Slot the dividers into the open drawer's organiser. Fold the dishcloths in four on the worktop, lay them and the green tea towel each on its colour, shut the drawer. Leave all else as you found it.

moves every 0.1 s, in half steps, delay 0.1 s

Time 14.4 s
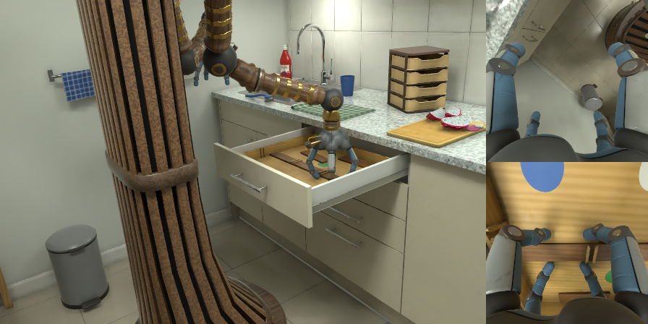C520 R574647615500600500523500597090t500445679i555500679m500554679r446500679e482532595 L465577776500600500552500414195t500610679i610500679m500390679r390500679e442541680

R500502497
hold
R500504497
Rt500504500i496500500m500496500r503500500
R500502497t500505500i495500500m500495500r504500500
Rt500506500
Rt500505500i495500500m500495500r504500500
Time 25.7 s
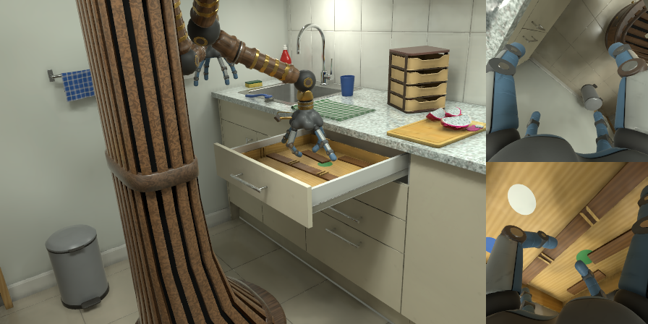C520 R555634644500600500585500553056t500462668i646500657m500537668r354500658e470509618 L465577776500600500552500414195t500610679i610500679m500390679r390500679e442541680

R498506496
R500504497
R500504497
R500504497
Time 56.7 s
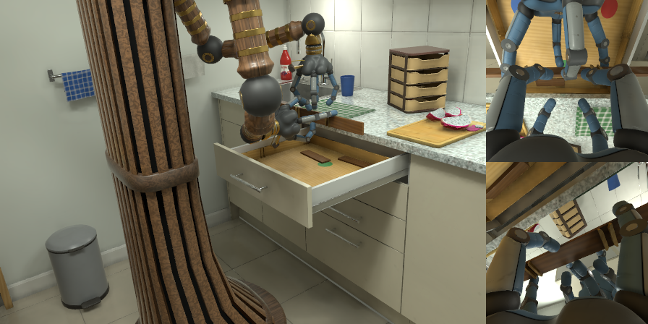C520 R562598647585500553486404522043t500468663i616499677m500531662r384500677e509547519 L565586652501600500402501521079t500550679i549500679m500451679r451500679e468533686

L481506489t500498500i498500500m500502500r502500500
L485510489t500496500i496500500m500504500r504500500
L489514492t500496500i496500500m500504500r504500500
L490518493t500496500i496500500m500504500r504500500
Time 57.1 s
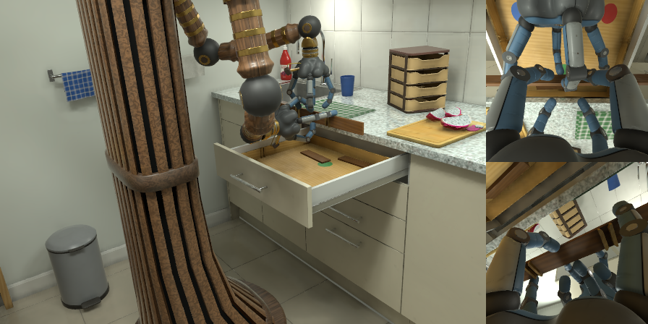C520 R562598647585500553486404522043t500468663i616499677m500531662r384500677e509547519 L562588650501600500402501522074t500547679i547500679m500453679r453500679e465534684

L492522494i496500499m500504499r504500499
L492520497t500489497i484500495m500516495r516500495
L494516498t500499500i498500500m500501500r502500500
L497512498t500493498i490500497m500510497r510500497
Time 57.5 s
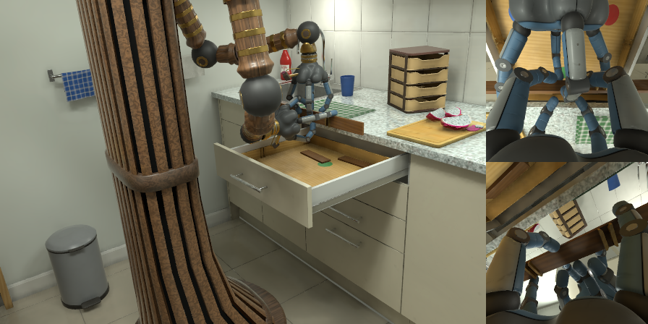C520 R562598647585500553486404522043t500468663i616499677m500531662r384500677e509547519 L561593650500600500402500522056t500539677i536500676m500464676r464500676e463536682

L498508499t500504502i507500503m500493503r493500503
hold
hold
hold
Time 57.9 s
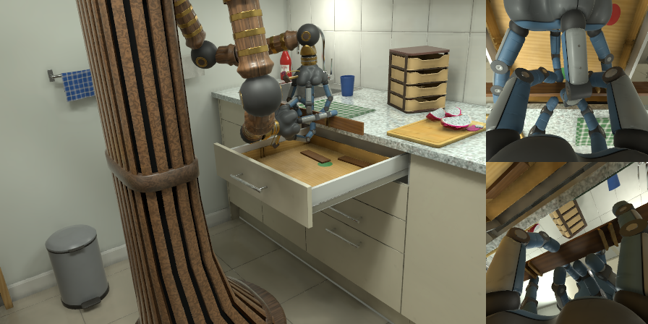C520 R562598647585500553486404522043t500468663i616499677m500531662r384500677e509547519 L561594649500600500402500522064t500542679i541500679m500459679r459500679e462536682

hold
Lt500494500i494500500m500506500r506500500
Lt500488500i488500500m500512500r512500500
Lt500487500i487500500m500513500r513500500
Lt500488500i487500500m500513500r513500500
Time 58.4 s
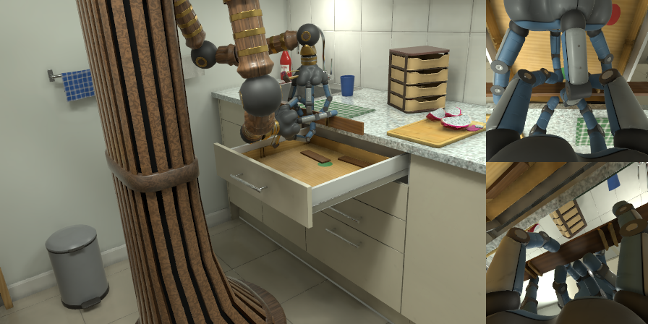C520 R562598647585500553486404522043t500468663i616499677m500531662r384500677e509547519 L561594649500600500402500522049t500534679i535500679m500465679r465500679e462536682

Lt500496498i493500497m500507497r507500497
Lt500498499i498500499m500502499r503500499
Lt500497499i496500498m500504498r504500498
Lt500491497i488500496m500512496r512500496
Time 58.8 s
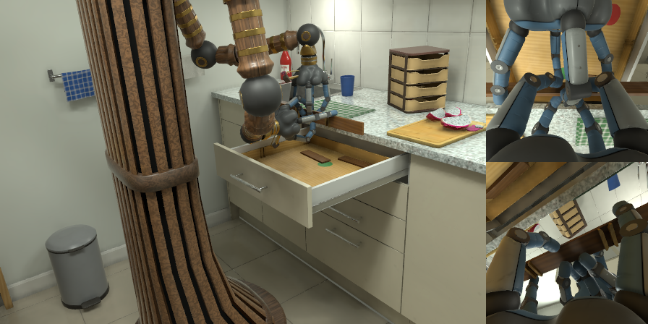C520 R562598647585500553486404522043t500468663i616499677m500531662r384500677e509547519 L561594649500600500402500522032t500526678i526500678m500474678r475500678e462536682

Lt500500501i500500501m500499501r500500501
Lt500501500i500500501m500500501r501500500
Rt500505497m501495498 Lt500497499i496500498m500505498r505500498
R498498499 Lt500488495i485500492m500516492r515500492
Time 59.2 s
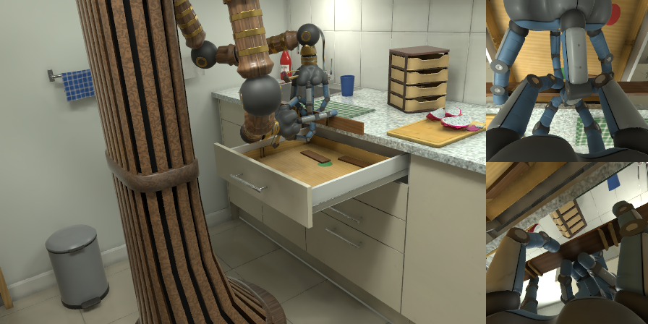C520 R562598647585500553486404522043t500468663i616499677m500531662r384500677e509547519 L561594649500600500402500522024t500522677i521500677m500478677r479500677e462536682

Lt500487493i482500489m500519489r518500489
Li487500492r515501491
L497498498t500492496i488499494m503513493
Lt500493497i489498495m503512494r512503494
Lm504512494
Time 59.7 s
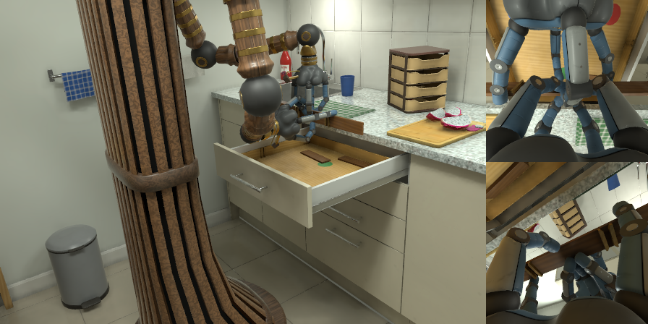C520 R562598647585500553486404522043t500469663i616499677m500531663r384500677e509547519 L561594649500600500402500521010t500515675i513502674m498485674r485498674e462536682

Li489497493m504512493r513504493
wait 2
Rt500502499m500497499
Rt500500501m500499500
Rt500499500m500501500 Li489496493m505512492r513505492
Rt500498500m500502500
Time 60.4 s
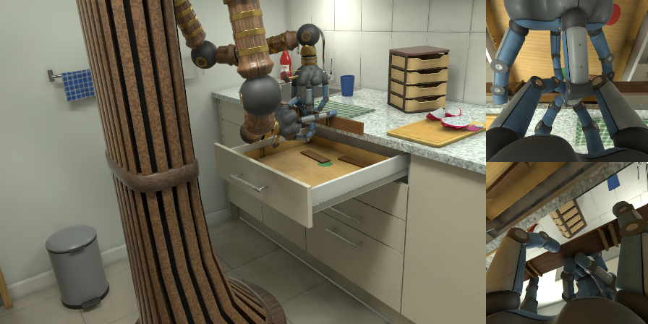C520 R562598647585500553486404523043t500468663i616499677m500531663r384500677e509547519 L561594649500600500402500521010t500515675i513501674m498485674r485498674e462536682

Rt500497500m500503501 Lt500495497i492496495m505509495r509505495
Rt500497502m500503503 Lt500497498i495495497m505505497r506505497
Rt500494507i513500494m500508509r487500494 Lr506506497
Rt500495508i517500491r480500489
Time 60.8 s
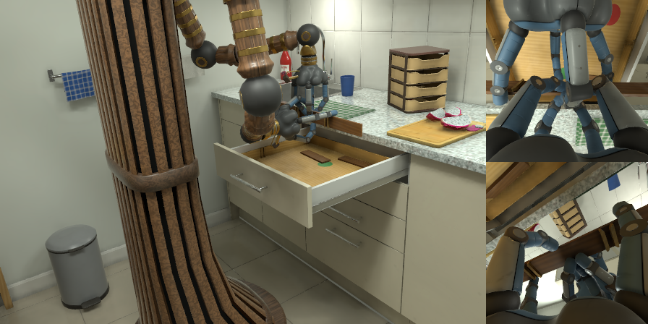C520 R562598647585500553486404523051t500465665i616500676m500535665r384500677e509547519 L560594649500600500402500522011t500516675i514502674m498485674r485498674e462536682

Rt500496506i517500490r481500488
Rt500497503i516500489r485500489
Rt500499500i513500490r488500491
Rt500501499i509500493
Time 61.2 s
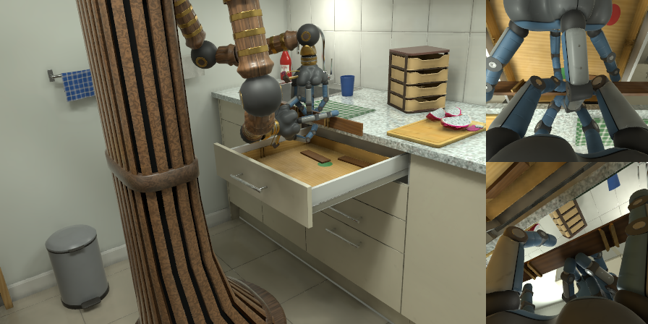C520 R562598647585500553486404522062t500459673i639500663m500541672r361500663e509547519 L561594649500600500402500522011t500516675i514502674m498485674r485498674e462536682

Ri505500496r496500496
Rt500500501
Rt500499501r498500498 Li494494497m506506497r506507497
hold
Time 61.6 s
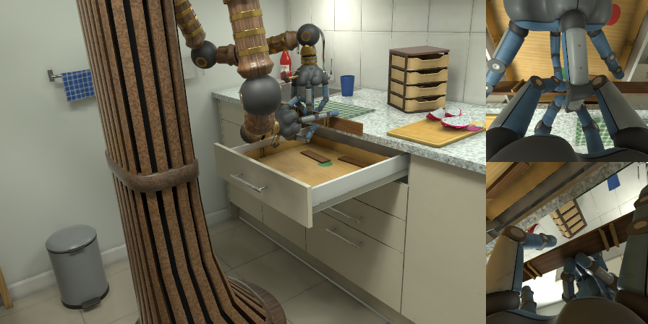C520 R562598647585500553486404522062t500460672i645500659m500541672r358500661e509547519 L561594649500600500402500522011t500516675i514502674m498485674r485499675e462536682

R495498496i501500499 L500498500
R492498494 L503498502
R487500491 L506498505i494493496r506507496
R479500487i502500498 L511498505
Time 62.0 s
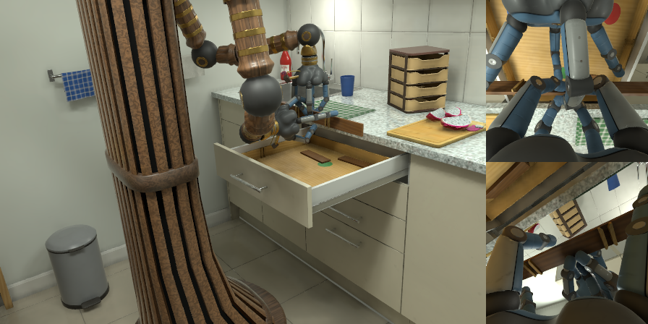C520 R561598646585500553486404523062t500459673i644500659m500541672r356500659e510547518 L562594650500600500402500521012t500516675i514501674m498485675r485499675e463536682

R476498485 L514498508
R476498485 L514498508
R476498485 L513498509
R476498485i503500497 L513496509i494493496m507506497r506508497
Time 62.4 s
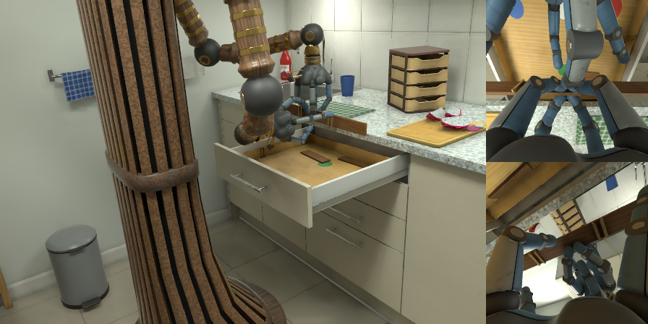C520 R556598644585500553486404523062t500459673i644500660m500541672r356500659e510547517 L565595652500600500402500522012t500516675i514501674m498485675r485499674e465535683

R478500486 L511498508
R483500490 L509498504
R489498495 L506498502
R495498496
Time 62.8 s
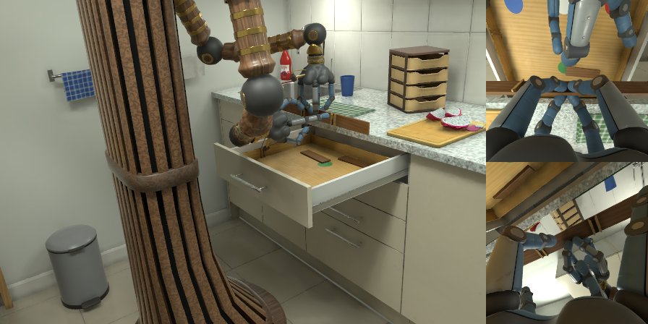C520 R552598641585500553486404523062t500459673i644500660m500541672r356500659e510546515 L567595653500600500402500522011t500516675i514501674m499485675r485499675e468533684

L497498500
hold
Li493492496r506509496
R500498497
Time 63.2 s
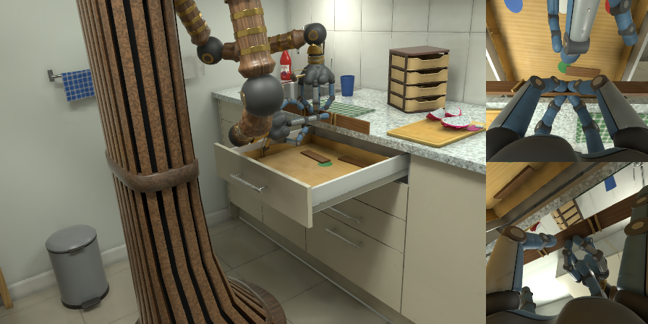C520 R552598641585500553486404522062t500459673i644500660m500541672r356500659e510546515 L567595654500600500402500521012t500516675i514501674m499485675r485499675e468533684

R503498492500502500500
R508498486499504502500
R514498478499504504500
R519498467498506506500 Li493491496m508505496r506509497
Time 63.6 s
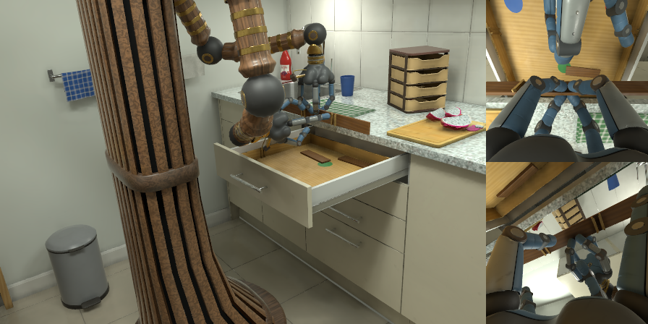C520 R554598638586502551488403523062t500459673i644500660m500541672r356500659e511546513 L567595654500600500402500521012t500516675i514501674m499485675r485499674e468533684

R526498457498508506500
R533498448495508506500
R538498441496510509500e518486456
R542498436495512511500e518484456
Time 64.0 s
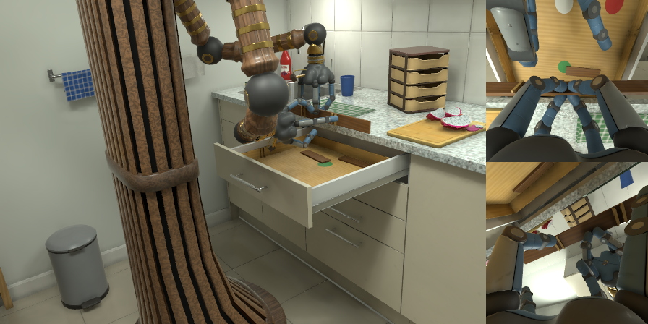C520 R561598629588508547495404526062t500459673i644500660m500541672r356500659e513544507 L567595654500600500402500522012t500516675i514501674m499485674r485499675e468533684

R546496434495514511500e510484455
R545496436495514511500e505484459
R541496441495514511500e503486462
R540496445493512517500e504482461
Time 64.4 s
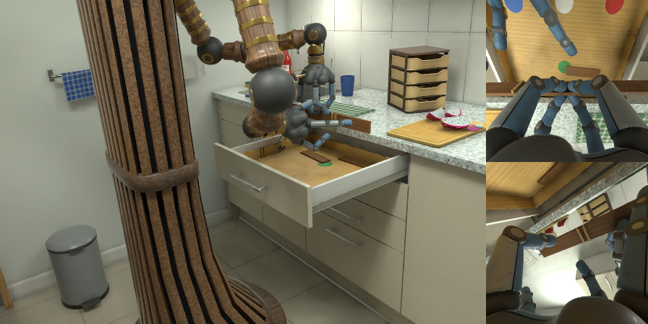C520 R572598613591519536507405531062t500459673i644500660m500541672r356500659e516539494 L567595654500600500402500522012t500516675i514501674m499485674r485499675e468533684

R541496448491508523500e508476452
R541494448490504527500e510470445
R537496450490500530500e511470444
R537494450490500530500e515470449
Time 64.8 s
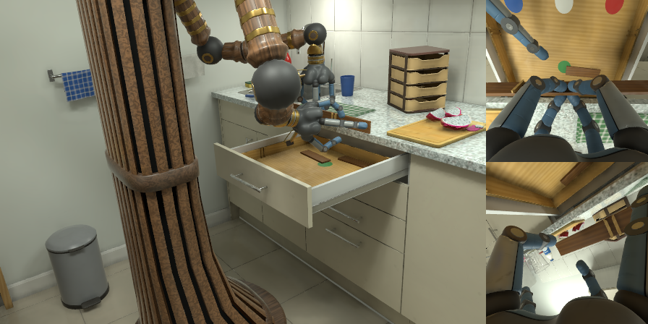C520 R580598603588537531525410536062t500459673i644500660m500541672r356500659e517535485 L567595654500600500402500521012t500516675i514501674m499485674r485499675e468533684

R538494451489502529500e518470456
R539494454489502529500e522470464
R538494456490502530500e526470467
R536494457490502530500e533470472 L497500500m509505497
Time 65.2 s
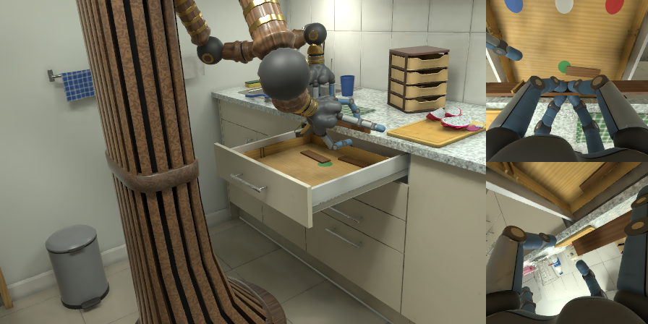C520 R589598590575560526547423543062t500459673i644500660m500541672r356500659e522526473 L568595653500600500402500521012t500516675i514501674m499485674r485499675e468533684

R536494457489502529500e539470477 L496504499
R536496457488502531500e543470482 L494514498
R535496459489502532500e548468485 L494526498
R536496462490502530500e553468489 L491534496
